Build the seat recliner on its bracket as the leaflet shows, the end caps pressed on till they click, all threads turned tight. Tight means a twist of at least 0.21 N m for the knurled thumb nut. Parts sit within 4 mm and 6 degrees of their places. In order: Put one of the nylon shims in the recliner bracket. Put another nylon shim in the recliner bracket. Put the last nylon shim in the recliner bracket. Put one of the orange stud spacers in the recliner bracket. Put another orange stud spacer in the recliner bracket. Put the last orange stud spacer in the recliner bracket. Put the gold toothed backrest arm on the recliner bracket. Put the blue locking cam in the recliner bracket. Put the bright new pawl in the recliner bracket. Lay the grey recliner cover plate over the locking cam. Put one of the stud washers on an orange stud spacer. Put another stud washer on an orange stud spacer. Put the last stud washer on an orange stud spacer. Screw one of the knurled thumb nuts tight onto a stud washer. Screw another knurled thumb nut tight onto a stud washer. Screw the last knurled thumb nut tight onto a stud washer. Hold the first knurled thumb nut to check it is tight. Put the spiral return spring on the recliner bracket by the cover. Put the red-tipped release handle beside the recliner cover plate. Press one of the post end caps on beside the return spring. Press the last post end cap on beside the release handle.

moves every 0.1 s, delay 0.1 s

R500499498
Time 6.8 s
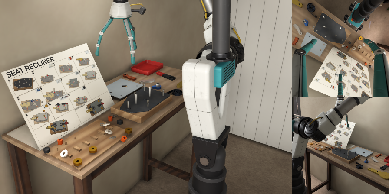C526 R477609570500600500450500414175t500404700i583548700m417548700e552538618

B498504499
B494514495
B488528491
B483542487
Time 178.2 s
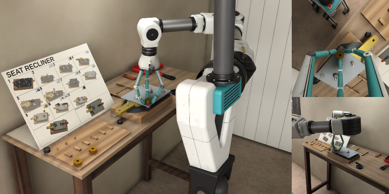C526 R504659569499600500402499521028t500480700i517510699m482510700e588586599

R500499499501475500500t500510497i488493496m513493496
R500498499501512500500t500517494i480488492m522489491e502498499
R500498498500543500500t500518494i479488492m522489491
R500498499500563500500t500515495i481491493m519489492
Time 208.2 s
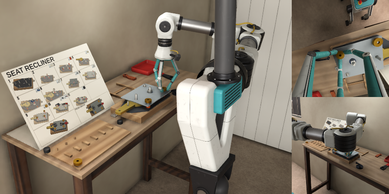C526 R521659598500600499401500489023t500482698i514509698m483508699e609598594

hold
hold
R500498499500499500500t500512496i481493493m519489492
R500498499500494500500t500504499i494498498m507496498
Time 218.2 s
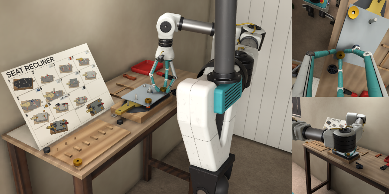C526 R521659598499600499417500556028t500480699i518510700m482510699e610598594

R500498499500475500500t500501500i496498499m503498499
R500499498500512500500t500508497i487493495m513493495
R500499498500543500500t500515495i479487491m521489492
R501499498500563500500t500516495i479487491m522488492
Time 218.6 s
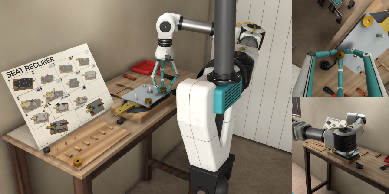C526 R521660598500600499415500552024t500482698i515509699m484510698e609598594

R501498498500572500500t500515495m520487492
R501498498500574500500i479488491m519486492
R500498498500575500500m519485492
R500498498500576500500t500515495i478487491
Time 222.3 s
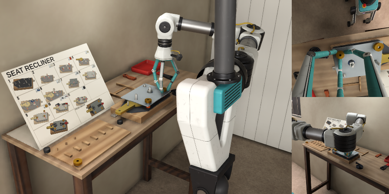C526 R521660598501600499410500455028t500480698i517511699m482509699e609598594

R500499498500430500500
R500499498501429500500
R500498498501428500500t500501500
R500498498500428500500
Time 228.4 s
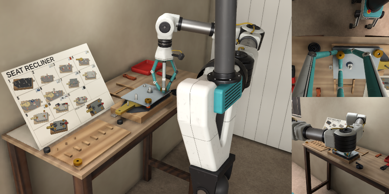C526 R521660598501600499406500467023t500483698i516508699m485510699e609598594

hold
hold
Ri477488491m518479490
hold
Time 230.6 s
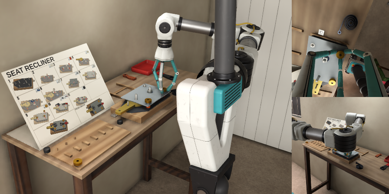C526 R521660598501600501581500441028t500480700i517510700m482510700e609599594

R500498498500488500500t500510497i488493496m513493496
R500498498500513500500t500515495i482489493m520489492
R500498499500529500500m518490493
R500498499500537500500i483489493
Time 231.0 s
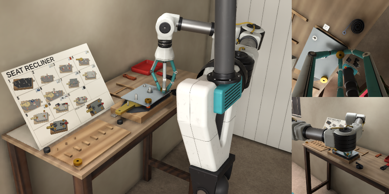C526 R521660598501600501581500442023t500482699i516509699m486510699e609598594

R500498499501533500500t500514495i481490493m516487493
R501498499501522500500t500516494i477491491m517484492
R501498499t500519494i473492490m517480491
R501498499500505500500t500520493i471492489m518478490
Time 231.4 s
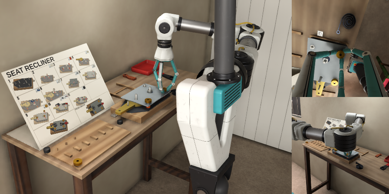C526 R521660598501600501562500422023t500482699i518506699m488512699e609598594

Rt500519493i470493489m517477490
hold
Ri470494489m519482490
R502498499500507500500
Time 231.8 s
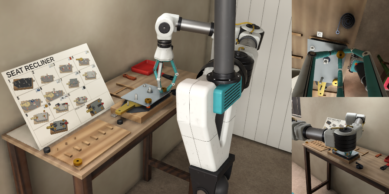C526 R521660598501600501561500421022t500483698i517507699m485507699e609598594

R502498499500519500500
R502498499500531500500
R502498499501538500500
R502498499501535500500i469495489m520484491
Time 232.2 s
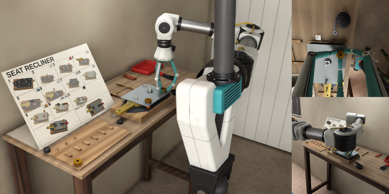C526 R521660598501600500539500408022t500483698i518506699m486508699e609598594

hold
R501498498500512500500t501518494i468496488m520481490
R500498497i470498489m521479489
Rt501517495i470500489m521478489
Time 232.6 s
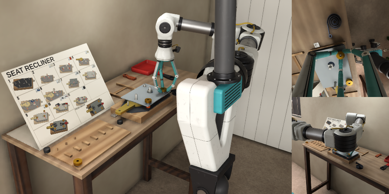C526 R521660598501600501521500402022t500484698i516505699m484511699e609598594

hold
Rt501517495i469501489m521477489
R499498497500491500500
R499498497500473500500i469502489m521476489
R499498497500461500500t500509497i486498495m511488495
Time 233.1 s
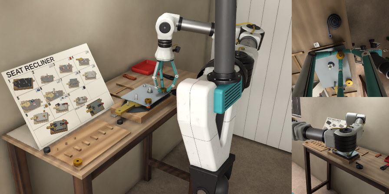C526 R521660598501600500529500404022t500483698i515506699m483509699e609598594

R499498497500459500500t500501500i501499500m501501500
R499498497500468500500t500499500m501503500
R499498496500480500500t500499500i503498500
Rt500499500i502498500m500503500
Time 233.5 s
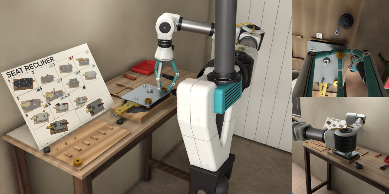C526 R521660598501600501562500422027t500480699i518508699m482510700e609599594

Rt500499499i502499499m498502499
R500499499t500496500i504503500m496502500
Rt500494500i504505500
Rt500496501
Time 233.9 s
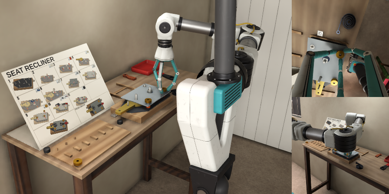C526 R521660598501600501565500424035t500476699i521510699m479513699e609599594

Ri501502500m499500500
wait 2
R500486498i499501500e501496500
R499475497t500499500i501501500m498501500e499492501
R495469490500498500500
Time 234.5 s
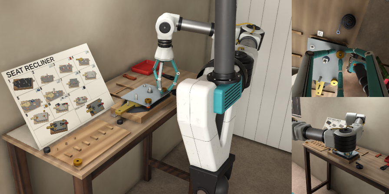C526 R521658598500600501565500424038t500474699i522513699m478513699e608598594

R489472480500496500500
R480483464500493500500
R472493451500490500500
R465500441500488500500
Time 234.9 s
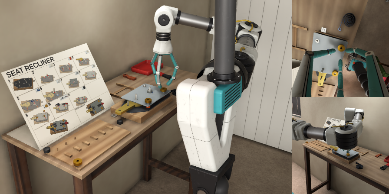C526 R517651591500600501568500427041t500474699i523513699m477514699e602595597

R462504436500487500500
R462505434500487500500
R462506434500487500500
R462507434499487500500e438497504
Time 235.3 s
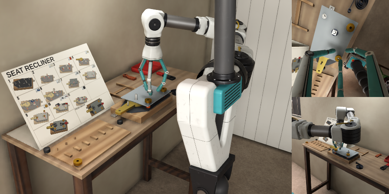C526 R505652572501600501578500437041t500474699i523513699m477514699e583594601

R462507434499487500500e434496500
R462508434499487500500e432496496
R462508434500487500500
R462509434500487501500
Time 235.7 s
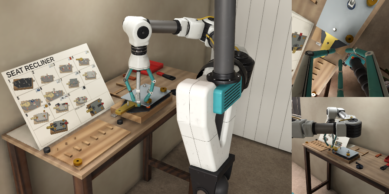C526 R492655552501600501586500449041t500474699i523513699m477514699e560592600

R462509434499487501500
R462509434499487501500
R462509434499486501500
R461509434500486501500e432502468
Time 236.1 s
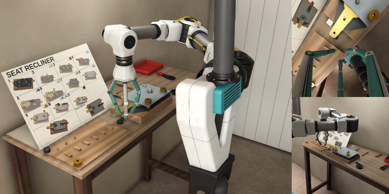C526 R479658531501600501592500462041t500474699i523513699m477514699e536593594

R462509434500487500500e434501463
R462509434500487500500e437501459
R462510434499487500500e442503457
R462510434499487501500
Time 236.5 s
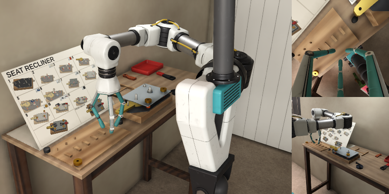C526 R466661511501600501597499476041t500474699i523513699m477514699e513593581

R462509434499487501500
R463509435500487501500
R465509439500488501500
R471508448500490501500
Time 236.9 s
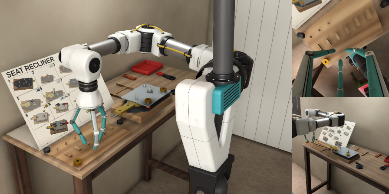C526 R453664491501600501600499490041t500474699i523513699m477514699e496594564

R478505460499492501500
R487503475
hold
R498500495500499501500
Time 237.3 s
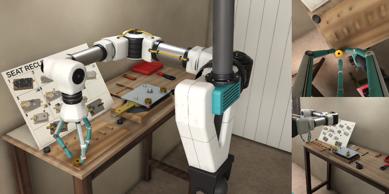C526 R446666479501600500600499499041t500474699i523513699m477514699e490595555

hold
R500499499
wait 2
R501504500
R501510500
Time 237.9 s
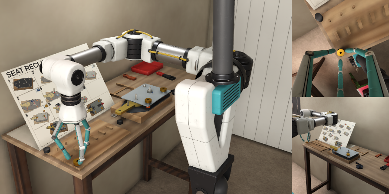C526 R446667479500600500600500499041t500474699i523513699m477514699e490595555

R501513500
R500512499
hold
R501504499
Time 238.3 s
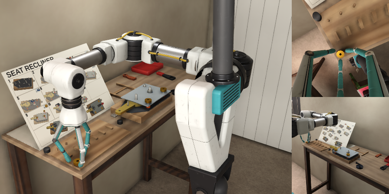C526 R446670479500600500600500499041t500474699i523513699m477514699e490597555

hold
hold
hold
hold
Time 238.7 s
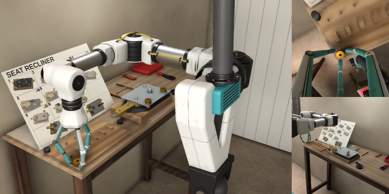C526 R446671479500600500600500499041t500474699i523513699m477514699e491598556

Rt500504500i496498500m504497500
hold
Rt500504500i496498500m504497500
Rt500504500i496498500m504498500
Rt500500501i500501500m501500500
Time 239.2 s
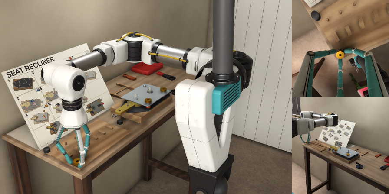C526 R446671479500600500600500499030t500479699i519511699m481510699e491598556

Rt500507498i491495497m509495497
Rt500516495i480489493m520488493
Rt500525490i470482487m530483486
Rt500520493i474485490m527485489
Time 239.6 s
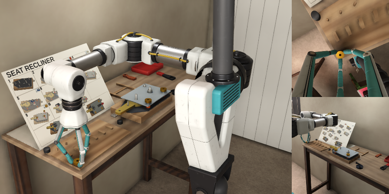C526 R446671479500600500600500499023t500482698i515509698m484509699e491598556

Ri476486490
R500495499t500518494i475487490m527483488
R501488501500499500500
R505482511500493500500m526483488
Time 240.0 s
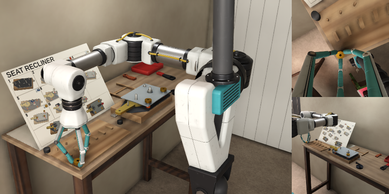C526 R446670479500600500600500499023t500483698i515509698m484509699e491597556

R511480527500484500500
R518482543500474500500
R522485556500467500500
R525487563500463500500i474486489m528484488
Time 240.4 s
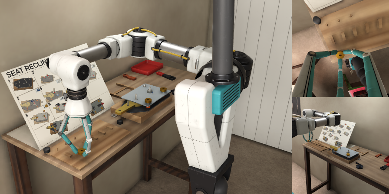C526 R451665490500600500597500522023t500483698i515509698m484509699e498595566

R526488566500461500500
R527488567500460499500t500521493i471485487m532482485
R527489567501460499500t500522492i469484486m533481484
R527489567501460499500
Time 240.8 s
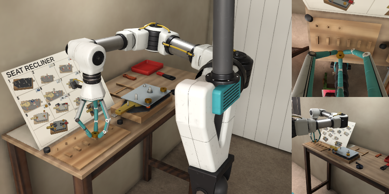C526 R459661512499600500579501561022t500483698i515509698m484509699e514595582

R527489567501460500500m532481485
R527488567500460500500
R527489567501460500500
R527489567501460499500t500521493i470485486m531482485e563500527
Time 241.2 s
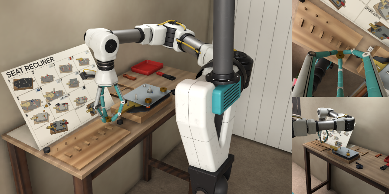C526 R468658534499600499546501589022t500483698i514509698m484509699e534595593

R527489567501460499500e562497522
R527488567501460499500e560499518
R527488567501460500500e561500515
R527488567500460500500
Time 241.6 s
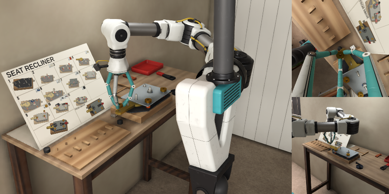C526 R477655556500600500503500600022t500483698i514509698m484509699e554595599

R527488567500459500500
R527488567501459499500
R527489567501459500500
R527489567501460500500
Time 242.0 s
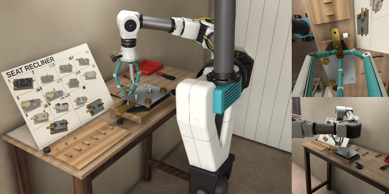C526 R486651577499600499460500592022t500483698i514509698m484509699e570595601

R527489568501460500500
R527488566501461500500
R526488564501461500500
R524489557501465499500e523497498
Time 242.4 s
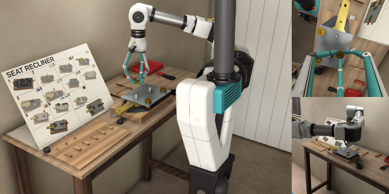C526 R495648599499600499425500566021t500485698i514505697m483511699e582596601

R519491546501472500500t499518494i471492488e517495498
R513494531501481500500t499517495i471494489m531481486e509498499
R507496516501489500500t499516495i471495489m530481486e507498499
R503497506e501501500
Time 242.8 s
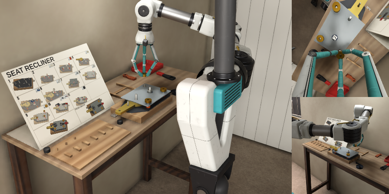C526 R500646611500600499411500545021t500485698i514506697m482511699e586595600

Rt499514495i474496490m529482487e501500500
Rt499512496i476496491m528483488
Rt499511496i477496492m528485488
Rt499511497m530486488
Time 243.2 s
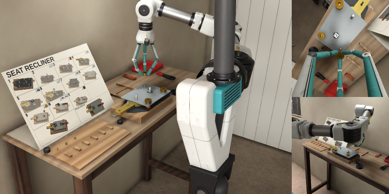C526 R500646612500600500410500544022t500485698i511509697m480509700e586595600

R500504497502500500500t499512496
R500514495504500501500t499512497i478494492m532486487
R500524494504500501500
R500528495503500501500t499511497
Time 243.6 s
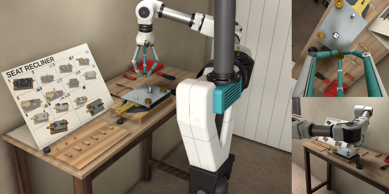C526 R500650612499600503410498544022t500485698i512509697m480510700e587596600

R500526497t499509497i480495493m530487488
R500520498t499507498i482497494m528488489
R500513498t499506498i484498495m527489490
Rt499506498i485498495m526489490
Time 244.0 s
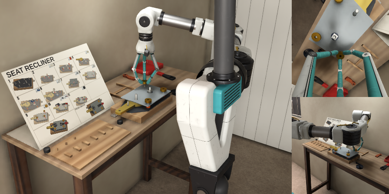C526 R500657611499600504410497544022t500485698i512509697m480510699e588598600

Rt499505499i485498496m525490491
Rt499506498i483497494m528488489
Rt499509497i480496493m531486487
Rt499509497
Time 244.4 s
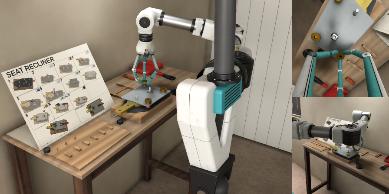C526 R500657611498600504410497544022t500485697i512509697m480510699e589598600

Rt499510497i478495493m534485486
R501499498t499513496i475493490m538483483
R501491498t499513496m537484483
R500483498t499512497i475493491
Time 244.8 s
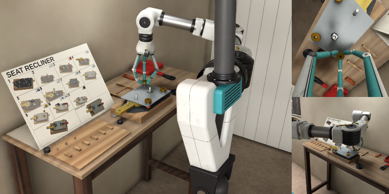C526 R500657611499600504410497544022t500486697i512509697m481511699e589598600

R500475498t499512497m536484484
R500472498t498511496i476494491
R500473498t499510497i477495492m534485486
R500478498t499507497i479497493m531487487
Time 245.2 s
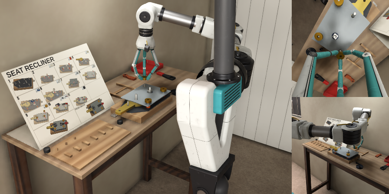C526 R500649611499600504410497544022t500486698i512509697m481511699e587596600

Rt499507498i480497494m530488488
Rt499506498i481497494m529488488
R500496499t499507498i480496494m530487488
Rt499507498
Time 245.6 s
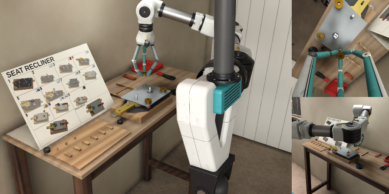C526 R500646611499600504410497544022t500485698i513509698m481511699e587595600

Rt499507498i480497493
Rt499507498
R501504498t499506498i481497494m528488489
R502515498501500502500t499506498
R503524498501500503500
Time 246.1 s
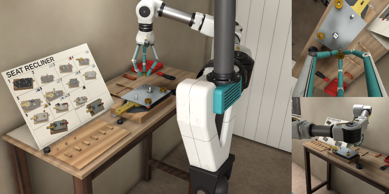C526 R500647611499600504410497544022t500485698i513509698m481511699e587595600

R503527498t499506498
R502525498t499506498
R500520498t499507498
R500513498t499507498m529488488
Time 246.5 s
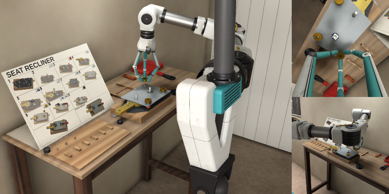C526 R500655611496600505410495544022t500485698i513509698m481511699e591598600

R500506498t499507498i480497493
Rt499507498
Rt499507498
Rt499507498
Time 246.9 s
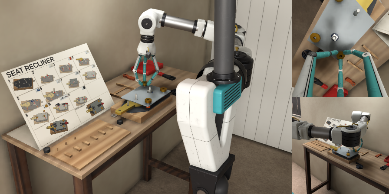C526 R500658611496600505410494544022t500485698i513509698m482511699e591599600

Rt499507498m529487488
Rt499507498
R500499499500512500500t499507498
R499499499500534500500t499507498e495498501
R497499499500555500500t499507498
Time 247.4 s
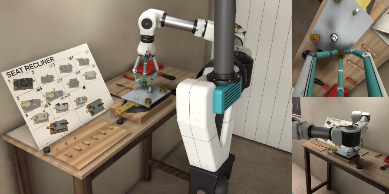C526 R500658611496600505416494554022t500485698i514508698m482512699e590599600

R497499499501568500500t499507498m527486489
R497499500501573500500t499507498i479499493m527485488
R498499500501575500500t499508498e489498501
R498499501500575500500t499508498
